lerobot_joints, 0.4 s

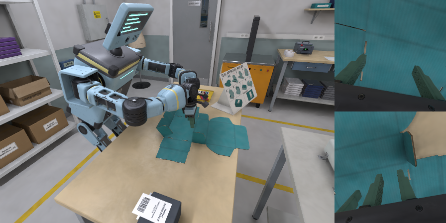R joints 111 21 -85 83 -104 87 -119, 590 -89 95, 16 1 -99, 1 -100 -1, 28. L joints 105 15 -80 79 -103 94 -117, 555 48 68, -1 -1 -100, 2 -100 1, 90. Torso joints 398. Base. Camera 690 -885 650, -26 82 -51, 96 29 -2
{"right_j1.pos": 110.7, "right_j2.pos": 21.5, "right_j3.pos": -84.9, "right_j4.pos": 83.1, "right_j5.pos": -104.2, "right_j6.pos": 87.0, "right_j7.pos": -119.0, "right_grip.pos": 25, "left_j1.pos": 104.9, "left_j2.pos": 14.8, "left_j3.pos": -80.2, "left_j4.pos": 78.8, "left_j5.pos": -102.6, "left_j6.pos": 93.6, "left_j7.pos": -116.6, "left_grip.pos": 81, "t1.pos": 397.8, "forward.pos": 0.0, "left.pos": 0.0, "turn_left.pos": 0.0}

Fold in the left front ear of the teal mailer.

{"right_j1.pos": 110.5, "right_j2.pos": 21.8, "right_j3.pos": -84.3, "right_j4.pos": 86.5, "right_j5.pos": -100.7, "right_j6.pos": 90.4, "right_j7.pos": -116.2, "right_grip.pos": 39, "left_j1.pos": 105.5, "left_j2.pos": 24.4, "left_j3.pos": -76.7, "left_j4.pos": 94.9, "left_j5.pos": -94.4, "left_j6.pos": 100.5, "left_j7.pos": -109.7, "left_grip.pos": 55, "t1.pos": 397.9, "forward.pos": -0.2, "left.pos": 0.1, "turn_left.pos": 0.0}
